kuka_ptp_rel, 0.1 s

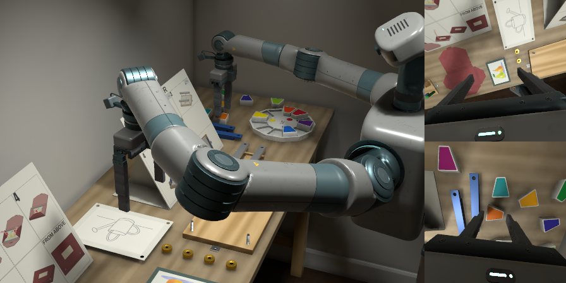R joints 85 32 -76 32 -102 92 -1, 791 -469 51, 0 0 -100, 2 -100 0, 65. L joints 138 63 -121 106 113 -97 39, 515 424 278, 0 0 -100, 0 -100 0, 128. Torso joints 619. Base. Camera -204 1402 1052, 43 -77 -47, -87 -49 2

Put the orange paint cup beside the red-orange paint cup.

R: PTP_REL {A1 -0.36, A2 0.00, A3 0.00, A4 0.02, A5 0.00, A6 -0.36, A7 0.02}
